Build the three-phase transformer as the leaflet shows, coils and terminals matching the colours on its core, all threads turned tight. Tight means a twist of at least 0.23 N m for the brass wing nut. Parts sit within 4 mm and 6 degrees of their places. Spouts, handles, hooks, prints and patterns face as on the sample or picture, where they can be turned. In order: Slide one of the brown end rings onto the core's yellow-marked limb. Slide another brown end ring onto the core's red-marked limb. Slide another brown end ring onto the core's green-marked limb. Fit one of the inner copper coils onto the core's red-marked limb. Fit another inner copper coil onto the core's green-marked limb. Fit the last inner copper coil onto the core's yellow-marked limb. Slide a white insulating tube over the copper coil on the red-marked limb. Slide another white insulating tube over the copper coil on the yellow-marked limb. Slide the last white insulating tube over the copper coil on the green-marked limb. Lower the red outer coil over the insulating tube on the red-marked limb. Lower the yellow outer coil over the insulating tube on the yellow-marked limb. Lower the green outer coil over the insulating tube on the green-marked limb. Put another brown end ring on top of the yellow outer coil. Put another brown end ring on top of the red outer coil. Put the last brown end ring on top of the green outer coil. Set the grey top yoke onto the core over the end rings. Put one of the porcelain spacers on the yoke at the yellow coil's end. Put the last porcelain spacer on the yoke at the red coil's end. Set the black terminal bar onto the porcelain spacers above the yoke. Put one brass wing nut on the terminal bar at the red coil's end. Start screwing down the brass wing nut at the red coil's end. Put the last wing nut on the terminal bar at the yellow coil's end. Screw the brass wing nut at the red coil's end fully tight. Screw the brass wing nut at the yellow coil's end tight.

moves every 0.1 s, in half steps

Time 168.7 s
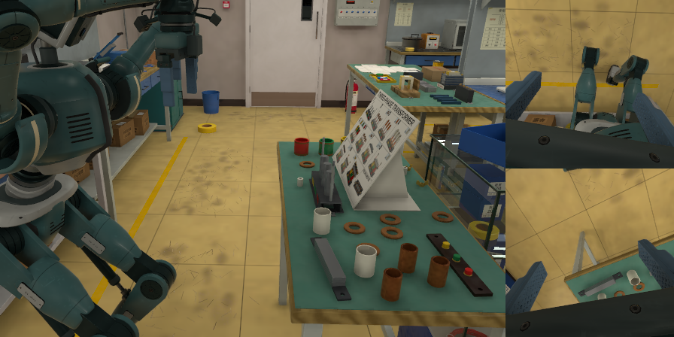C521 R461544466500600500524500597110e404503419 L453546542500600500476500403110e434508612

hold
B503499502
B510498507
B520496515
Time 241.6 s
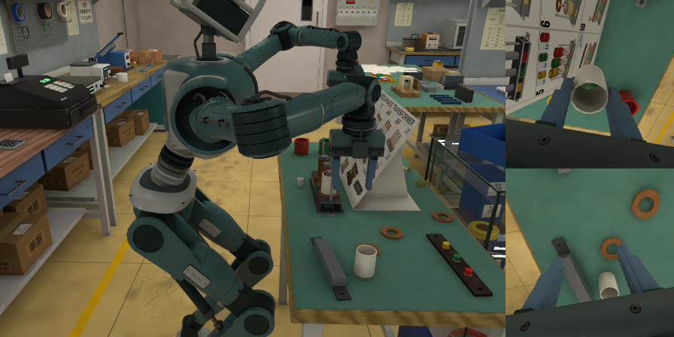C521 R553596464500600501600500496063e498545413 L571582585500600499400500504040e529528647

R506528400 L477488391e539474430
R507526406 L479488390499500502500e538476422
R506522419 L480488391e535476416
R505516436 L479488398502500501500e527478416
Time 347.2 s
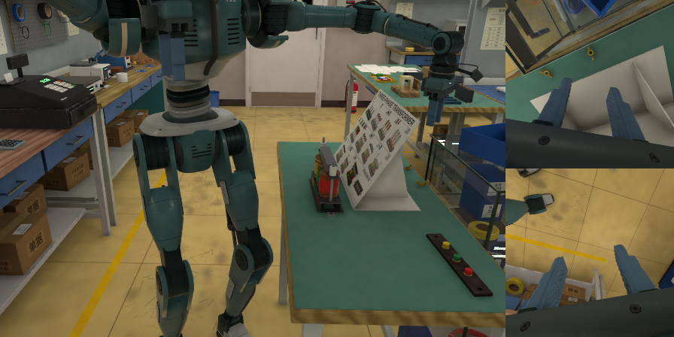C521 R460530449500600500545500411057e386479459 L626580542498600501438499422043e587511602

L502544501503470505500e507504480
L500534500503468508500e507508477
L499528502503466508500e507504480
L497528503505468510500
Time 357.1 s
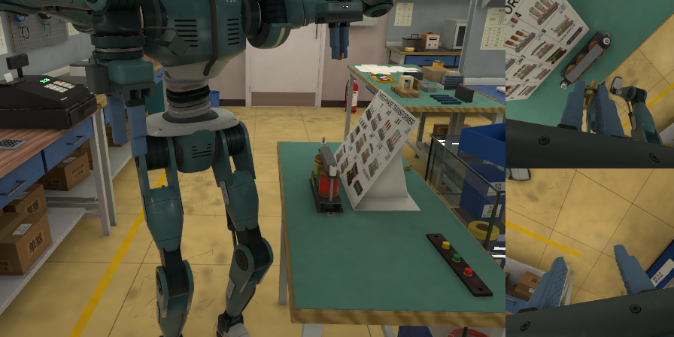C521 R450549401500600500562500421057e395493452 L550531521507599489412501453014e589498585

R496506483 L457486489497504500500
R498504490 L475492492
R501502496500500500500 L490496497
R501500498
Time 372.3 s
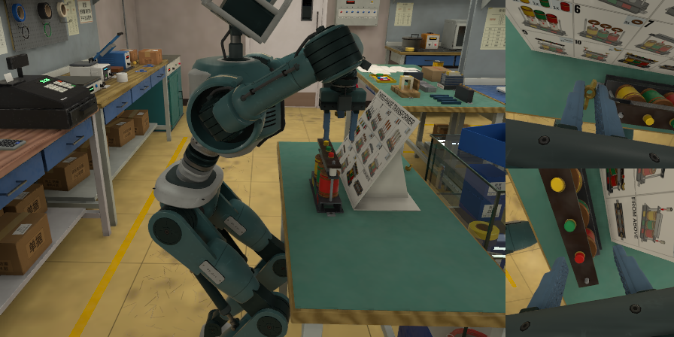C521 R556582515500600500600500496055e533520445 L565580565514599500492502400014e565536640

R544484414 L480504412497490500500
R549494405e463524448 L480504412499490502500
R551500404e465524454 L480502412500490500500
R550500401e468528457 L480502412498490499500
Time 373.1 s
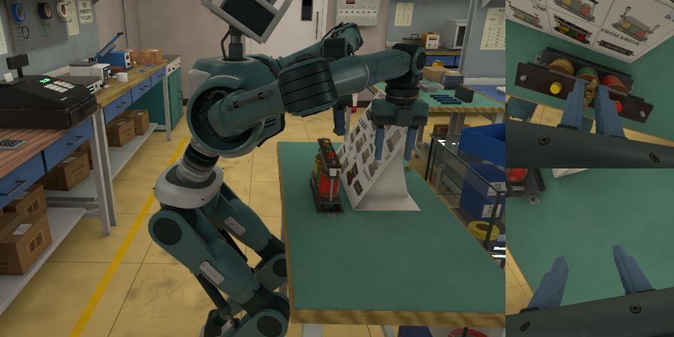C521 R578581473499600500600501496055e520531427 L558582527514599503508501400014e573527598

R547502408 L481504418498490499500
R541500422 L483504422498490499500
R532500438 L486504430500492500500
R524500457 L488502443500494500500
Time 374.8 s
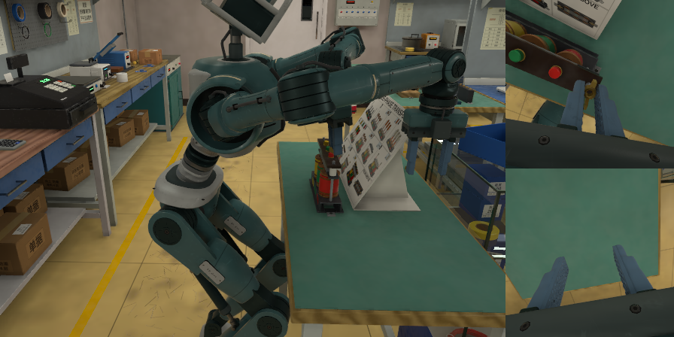C521 R587581454500600500600500496055e519534425 L551587503515599504518501402014e568528572

L493520499
L497516500
L500514500
L500512500
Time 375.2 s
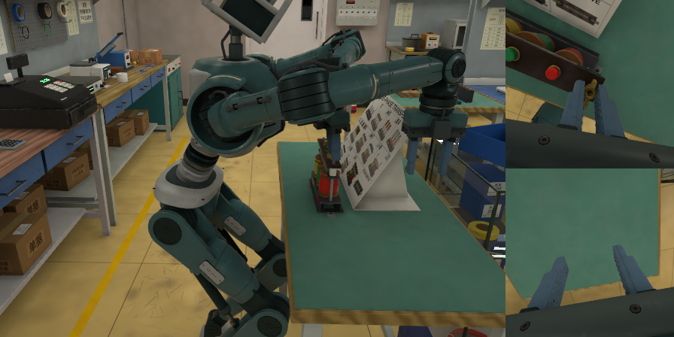C521 R587581454500600500600500496055e519534425 L551591503515599504518501402014e568530571

L498510499
L498508499
L500506500500502500500
L498504499499512502500
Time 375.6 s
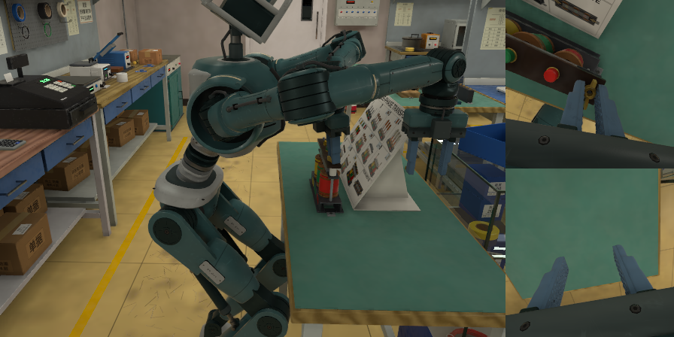C521 R587581454500600500600500496055e519534425 L551592504515599504516501401014e568531571

L498500499499522502500
L498500499500532500500e502498507
L498500499500536500500
L498500499497538500500
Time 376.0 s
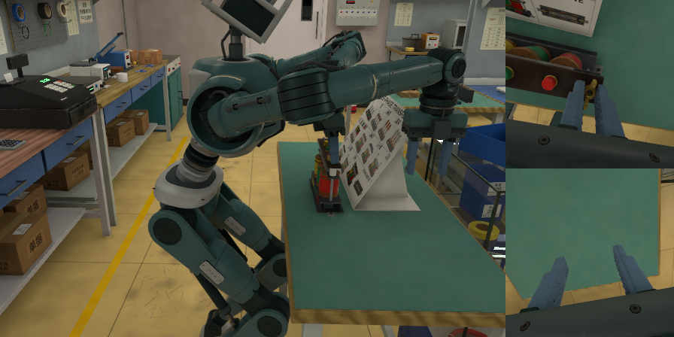C521 R587581454500600500600500496055e519534425 L551592503515599500493501400014e569531572

L498500499497540500500
L498500499500540500500
L498498499500538500500
L498498499499534502500
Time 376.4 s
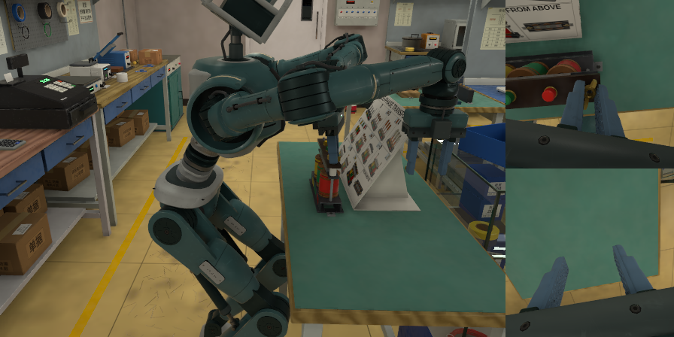C521 R587581454500600500600500496055e519534425 L551592503515599496464501407014e571533574

L498498499499530502500
L498498499500518500500
hold
hold
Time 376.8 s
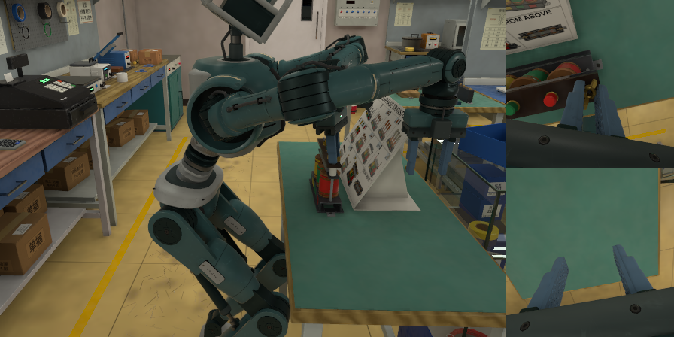C521 R587581454500600500600500496055e519534425 L551592503514599494454502411014e572534575

L497498500500496500524
L497498500499492502500
L500492500500486500500
L503482503500484500500
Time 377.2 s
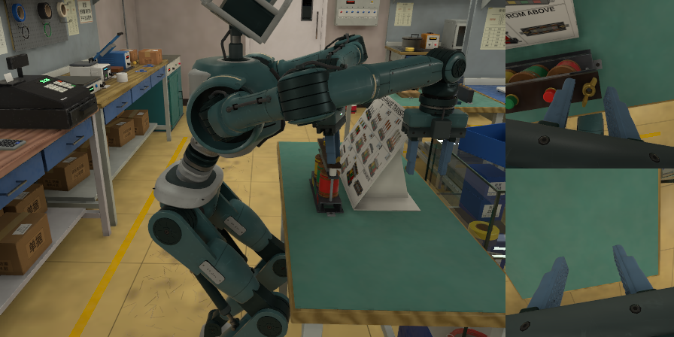C521 R587581454500600500600500496055e519534425 L551591503514599495460501408038e571534574

L509466508498490499500
L521454515498498499505
L533452526500504497500
R500500500500500500483 L542454534498508496500e507480548
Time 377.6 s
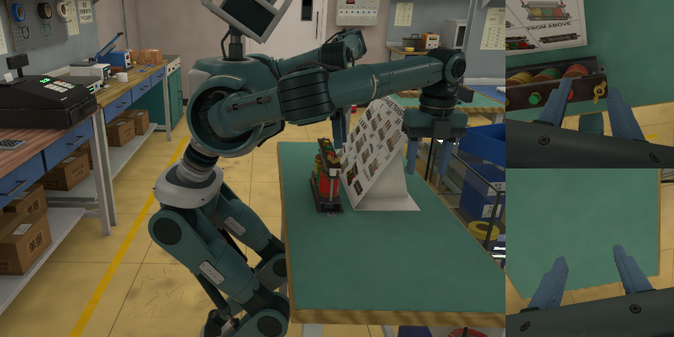C521 R587581454500600500600500496055e519534425 L556581508516599494461501408043e572530579

R497500503 L551458541498512496500e507484559
R492500509500498500500 L559460545498516496500
R487500518500494500500 L563464549497518495500
R482500524500492500500 L566466552498520493500
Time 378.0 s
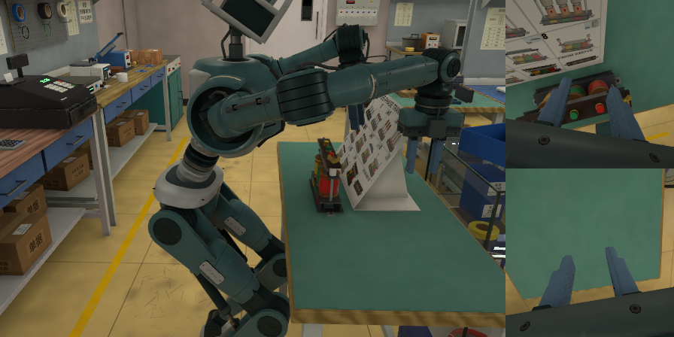C521 R585581457500600500600500499038e518534425 L568572518518598490450500414043e574528594

R473500535500490500500 L566468552498520493500
R466500542500488500500 L569466548495520493500
R461500548500488500500 L568464547495522493500
R459502551500486500500e493490499 L568462547497524495500
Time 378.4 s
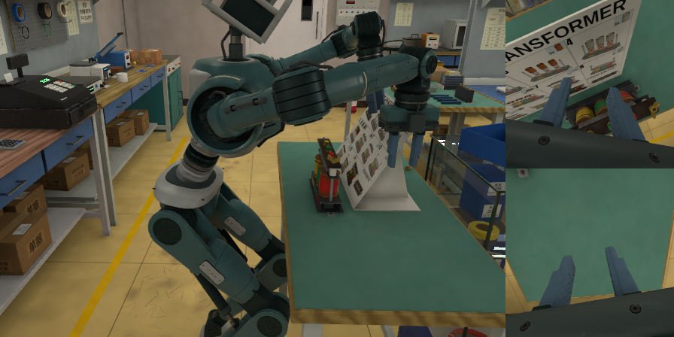C521 R577581467500600499600500508038e517534424 L583565529520597484436500423043e574531608

R457502553502484501500e494488500 L569464546497524495500
R457502553502484501500 L569468548497524495500
R457502553500486500500 L568476550498524496500
R459502554500486500500 L565482553497522497500
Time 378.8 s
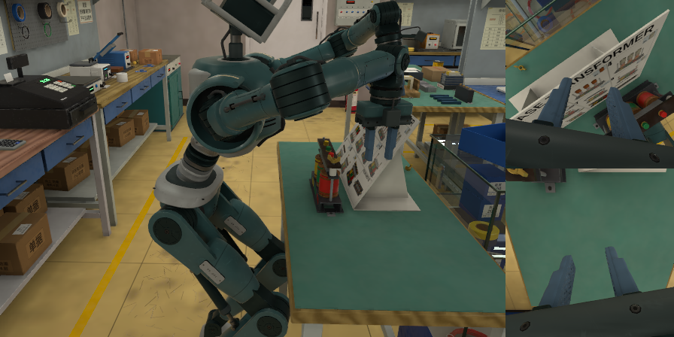C521 R568581478500600499598500520038e516532424 L598558539519596478423501436043e574533618

R457502553502484501500 L564492557497524497500
R457502553502484501500 L561502558497524497500e493516539
R457502553500486500500 L558514558497526497500
R457500553500486500500e511480518 L554522560497528497500
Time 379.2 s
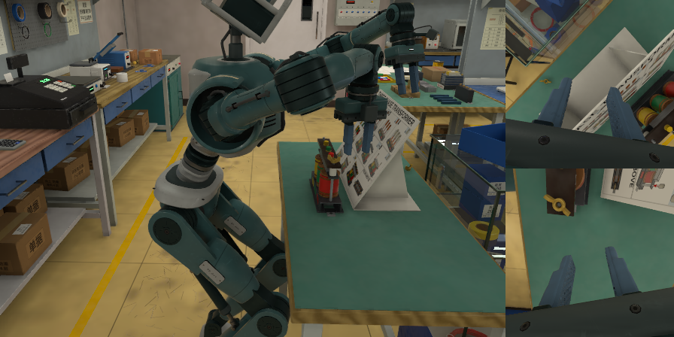C521 R559582490500600499595500531038e518530427 L611559552515595472412500452043e573538627

R459500554502486501500 L550534561495528496500
R460504550502486501500 L547544559495530496500
R468510541500488500500 L544554553494532498500
R477516530500492500500 L536562547494532498500
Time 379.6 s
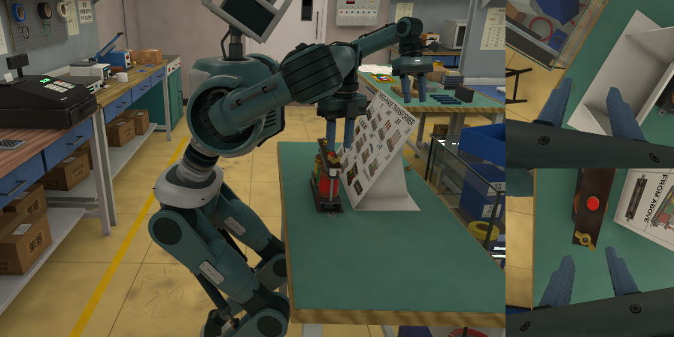C521 R551583500501600499592500540038e522526431 L621569565509593465403500474043e571547635

R487526518502494501500 L529570540496532499500
R496532505 L524578534496534499500
R500532500 L519582524496534499500e494536513
R500528500e504506501 L511584518496532499500
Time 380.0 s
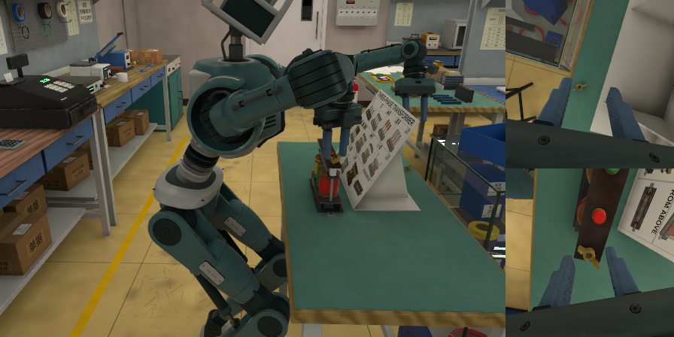C521 R550590502500600500591500541038e524529432 L625587571500592460400500499043e570556639

R500520500 L507584514496532499500
R500512500 L504584511496530499500
L500580506497528500500
L500570503497524500500
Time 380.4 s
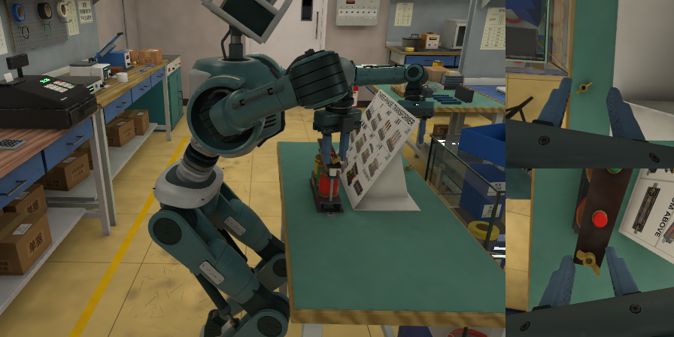C521 R550592502500600500591500541038e525529432 L626604573491591459402500522043e571564639

L499560502497520500500
L497548500498516499500
L498532499500510500500
L500520500500506500500
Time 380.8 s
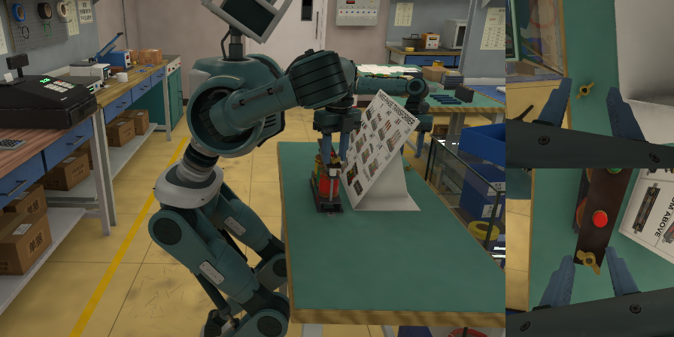C521 R550592502500600500591500541038e525529432 L626614573486590459405500532043e571569637

L500510500500504500500
hold
L500500500
hold
R500500500500500500471
L500504500
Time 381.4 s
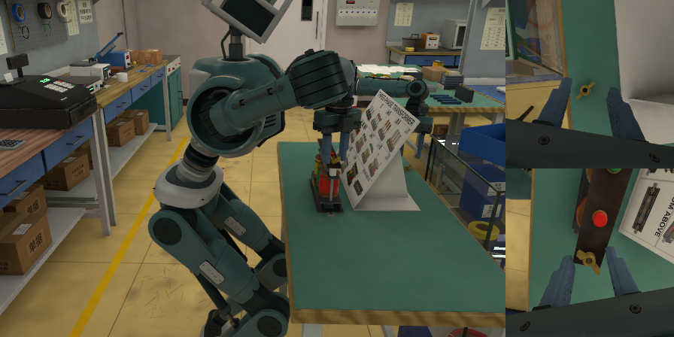C521 R550592502500600500591500541038e525529432 L626614573486590459406500533043e571570636

L500508500500504500500
L502516501500508500500
R500502500500506500500 L502524501500510500500
R501502498500538500500 L502530501500508500500
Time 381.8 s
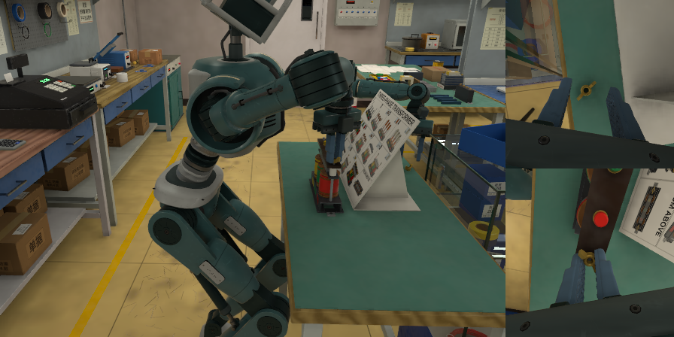C521 R550592502500600500592500540014e525529432 L626618574484590460407500538043e572571635

R501502498500574500500 L501530498500508500500
R501502498498598499495e494476508 L500528497
R501502498498606499500 L498522496
R501502498498608499500e491474511 L500514497
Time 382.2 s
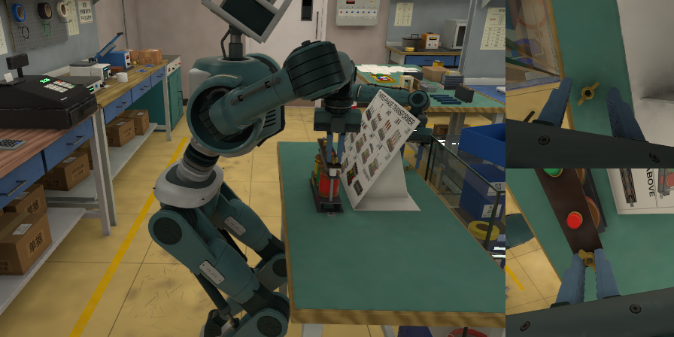C521 R550592502500600500597500475013e523525433 L626623573482590460409500541043e572574633

R501502498497610500500 L501510498500500500466
R501502498497610500500e491472513
R501502498498612499500
R501502498498612499500e489468517 L500500500
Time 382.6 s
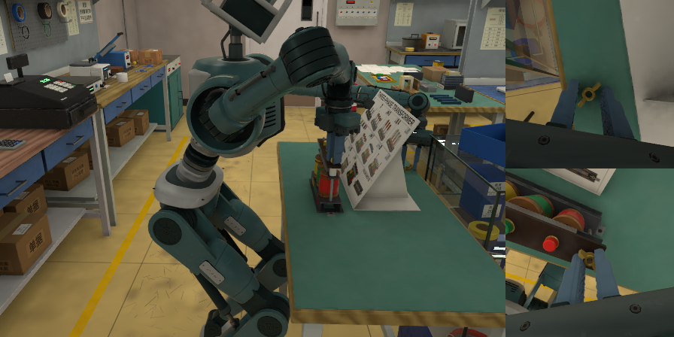C521 R550592502500600499546500411013e521519435 L626625573482590460409500541023e572574633

R501500498497610500500
R501500498497608500500
R501500498497610500500e487466521
R501500498497610500500 L500500500500500500495
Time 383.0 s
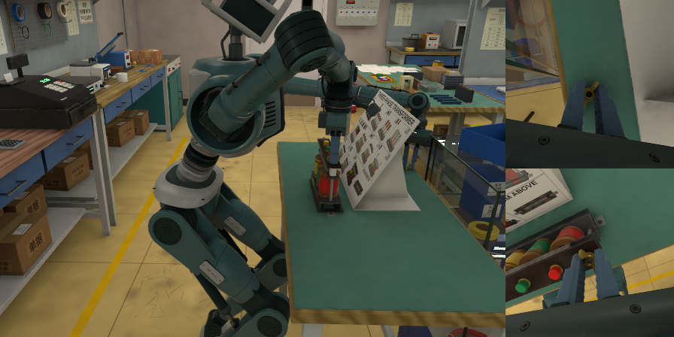C521 R550592502500600500465499406013e518513438 L626625573482590460409500541014e572574633

R501500498497610500500
R501500498497610500500
R501500498497610500500e491480516
R501500498500610500500
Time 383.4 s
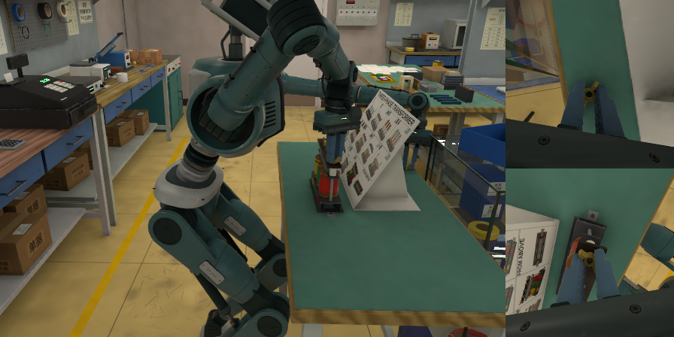C521 R550592502500600499407499463013e516507443 L626625573483590460409500541013e572574633

R501500498500608500500
R501500498497602500500
R501500498497590500500e485462540
R501500498500554500500
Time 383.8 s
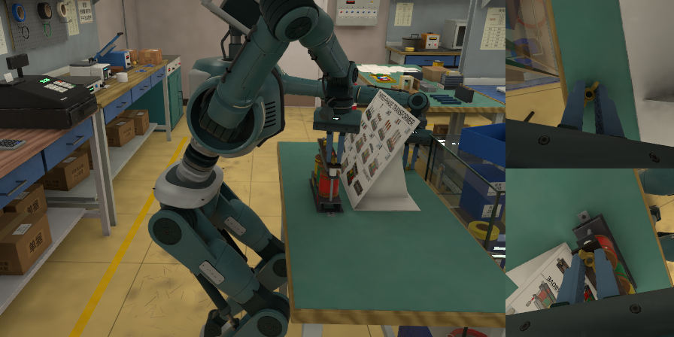C521 R550592502499600500407500537013e512500449 L626625573483590460409500541013e572574633

R501500498500518500500
hold
hold
R500502500499482502525 L498490506
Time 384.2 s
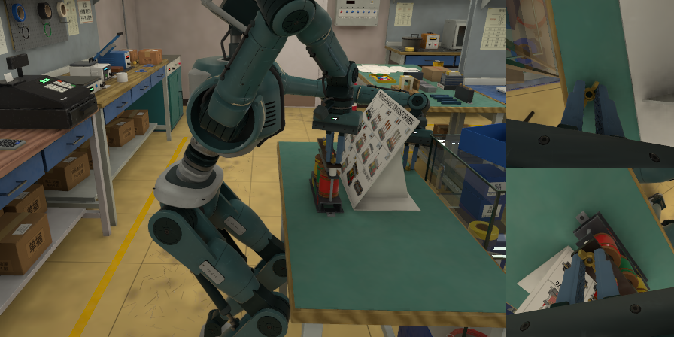C521 R550592502499600500411500545013e512499450 L626625573483590460409500541013e572574633

R500502500498462499500 L494476513
R500502500500436500500 L488458526
R499500502500412500500e515526476 L479446540
R500500500500398500500 L470448556499498502500
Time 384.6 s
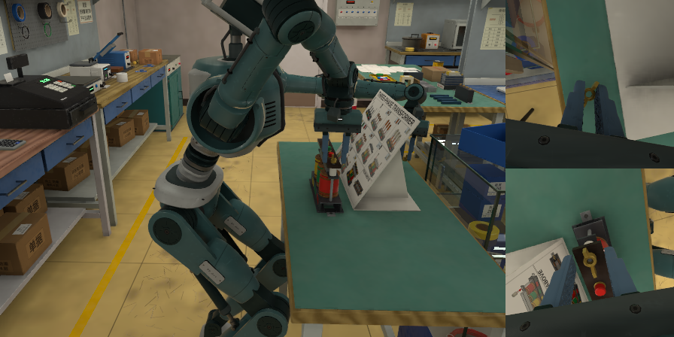C521 R550592502500600499400500501038e514503446 L623617579483590460409501541013e569571639

R500500500500392500500 L464458569e462476563
R502500501500390500500 L458464574499498502500
R500500500500390500500 L453466573
R500500500500390500500e514530480 L449468572499500502500
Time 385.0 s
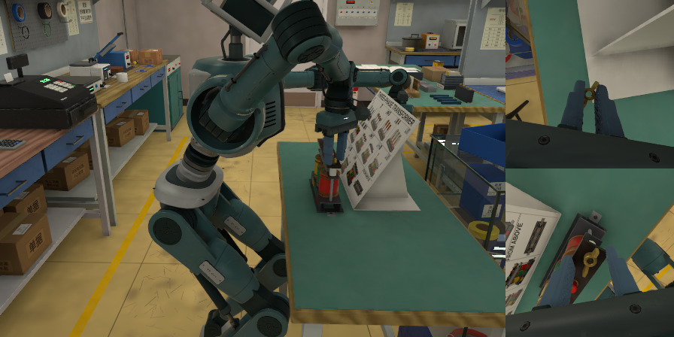C521 R550592502500600499432499427038e518511440 L614608594483590459408500539013e559567654

R500500500500392500500 L446468567499500502500
R500500500500390500500 L440468564499498502500
R500500500499390502500e515528486 L438468560
R500500500499390502500 L437468546
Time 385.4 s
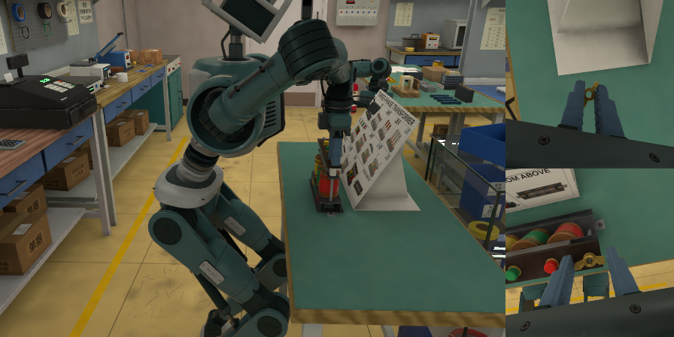C521 R550592502500600499508499400038e521518436 L601601608483589458408501538013e545564666

R499500502502390501500e509524489 L431466531
R500502500502392501500 L427466511
R500500500500390500500 L424464493
R500500500500390500500e508522491 L426466476
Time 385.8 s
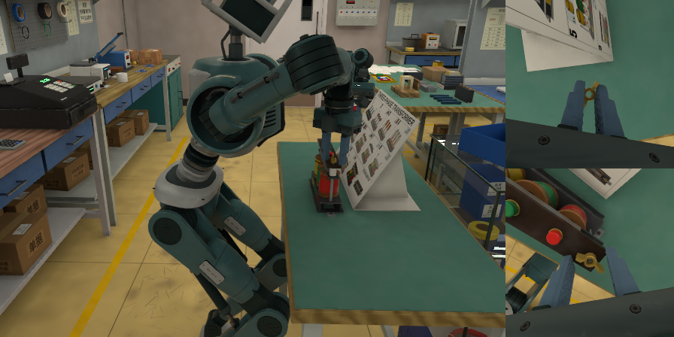C521 R550592502500600499579499439038e523524433 L585594611483589458408500538013e532561672

R500500500500390500500 L428466465
R500500500502390501500 L435468450
R500500500502390501500e508524491 L444472439500498500500
R500500500500392500500 L456476428
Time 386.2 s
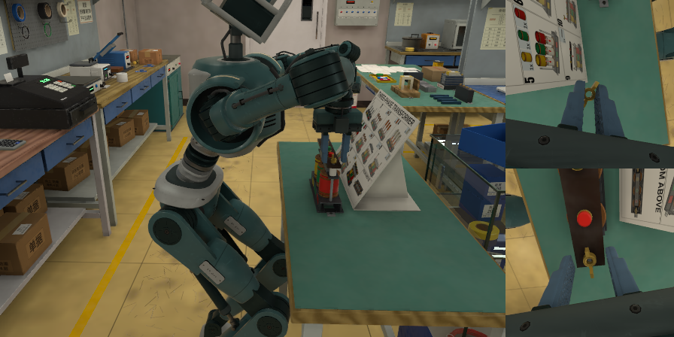C521 R550592502500600499598500518038e525529432 L570588601483590459407500538013e528559674

R500500500500390500500 L463476421
R500502500500390500500e507520495 L468478415
R500502500500390500500 L466480413e563494467
R500500500500390500500 L468484415e565490461
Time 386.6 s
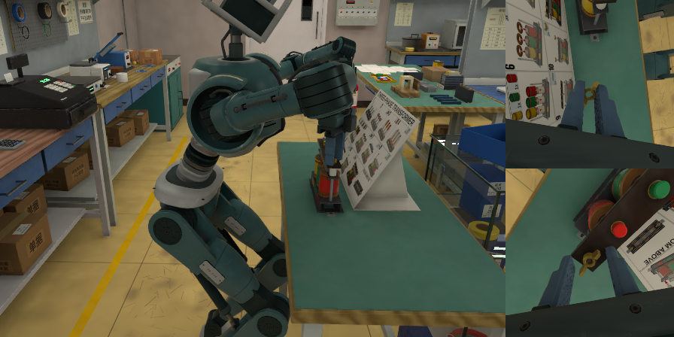C521 R550593502500600499553501585038e527533431 L562583583484590459407500537013e541559668

R500500500500390500500 L470488419e566490457
R500500500500390500500 L470494422e564492452
R500500500500392500500 L470498422e564492447
R500500500500394500500 L471502423500500500500e563486438
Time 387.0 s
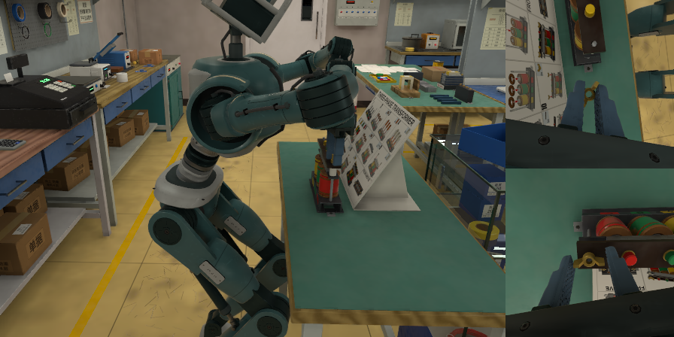C521 R549593502500600499473501596038e528538430 L556582565484590459407500537013e555557658

R500500500500406500500 L473504430
R500500500500444500500 L477504441500500500500
R500500500499480502470 L481504452
L487502466
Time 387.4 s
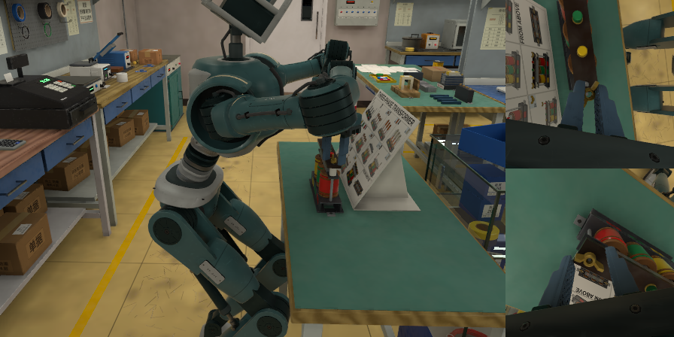C521 R550593502500600499434500575034e529540430 L551583552484590460407500537013e566554645

L493500481500500500500
L498500490
R500502500
hold
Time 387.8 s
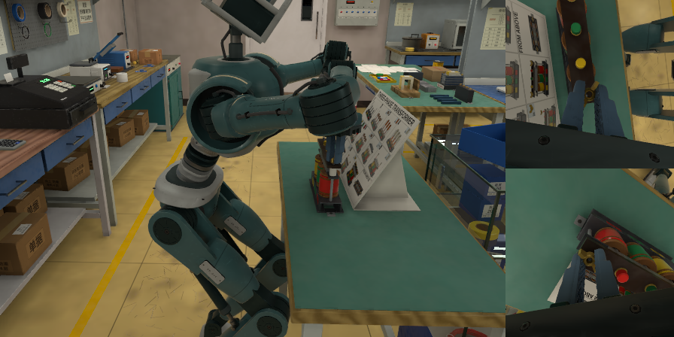C521 R550592502500600499434501575013e529540430 L550583549484590460407500537013e568554642

hold
R500502500500546500495 L500504503
R500502500501592498500e492484501 L502510504
R500502500501608498500 L500518506
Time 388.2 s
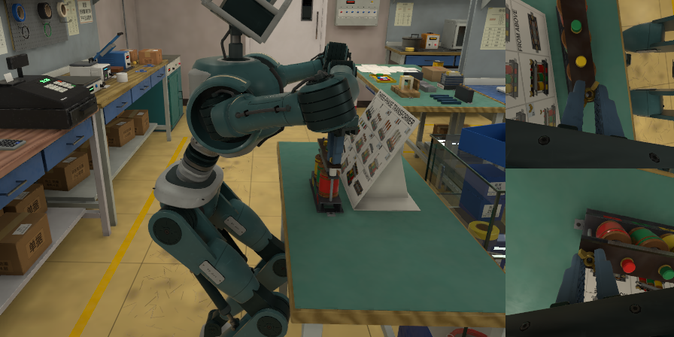C521 R550592502500600499472501596013e529538430 L550584549484590460407500537013e568554643

R500502500500610500500e493480502 L502524507
R499502502500610500500 L503524505
R499502502500610500500e493482502 L502520504
R499500502500610500500 L500516503
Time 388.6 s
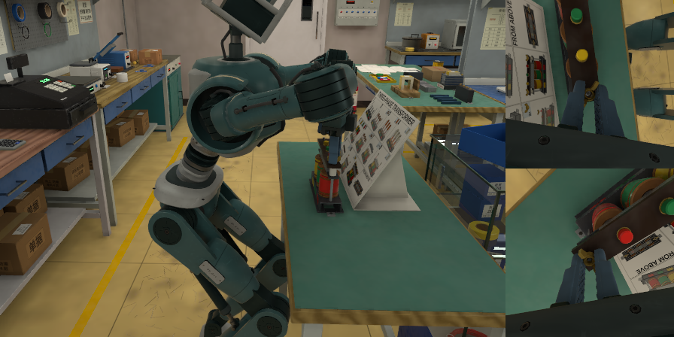C521 R550592501500600499553501585013e527534431 L551589550484590460407500537013e567557644

R500500503500610500500e492478503 L499514502
R500500503501610498500 L500512500
R500500503501610498500e492476506 L500510500
R500500503500608500500 L502508501
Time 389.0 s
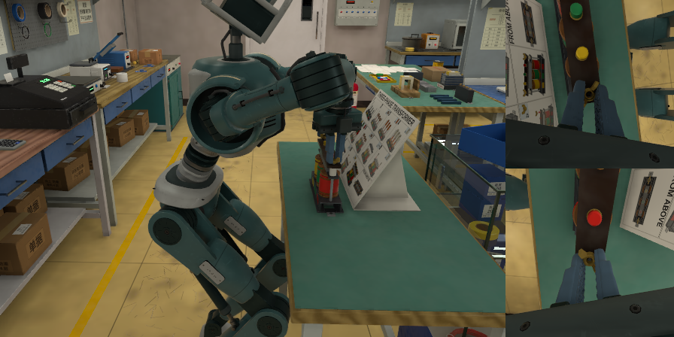C521 R550593501500600499598500519013e525530431 L550592550484590460407500537013e567559645

R500500503500610500500 L502506501500502500500
R500500503500612500500e491474508 L499502502500512500500
R502500501498610499500 L499502502500522500500
R502500501498610499500 L499502502500532500500
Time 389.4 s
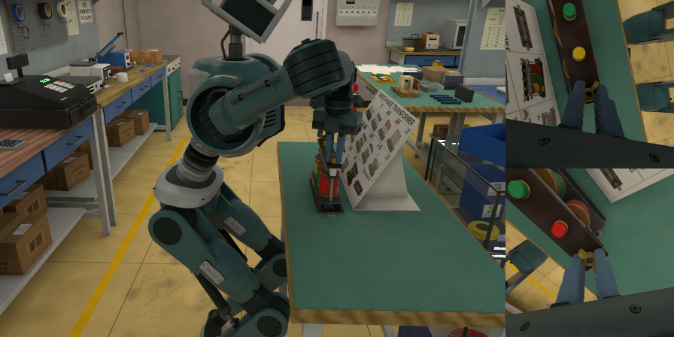C521 R549593501500600499579500439013e523525433 L550592550479590462412500548013e567559644

R502500501498610499500e490472512 L499502502500538500500
R502500501498608499500 L499502502498538499500
R502500501498610499500 L499502502498538499500
R502500501498610499500e490468515 L499502502500540500500
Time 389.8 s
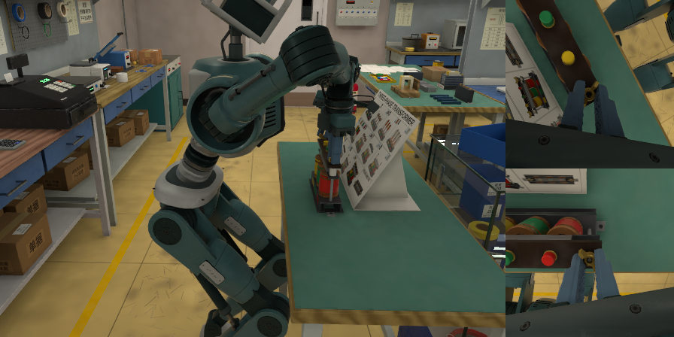C521 R549593502499600499509499400013e521519435 L550592551469590470429500571013e570561640

R502500501498610499500 L499502502498540499500
R502500501498610499500 L499502502498536499500
R502500501498610499500e486466522 L499502502500530500500e511498481
R500500500498610499500 L500502500500518500500
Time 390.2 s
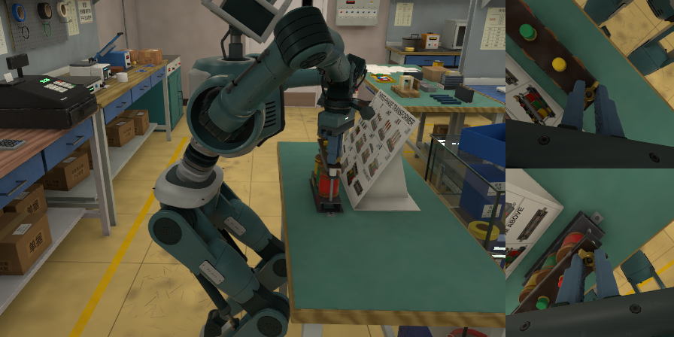C521 R549593502500600499432499426013e518513439 L550592551463590478449500586013e572562635

R500500500498610499500
R500500500500610500500e484464528 L500502500
R500500500500610500500
R500500500497610500500
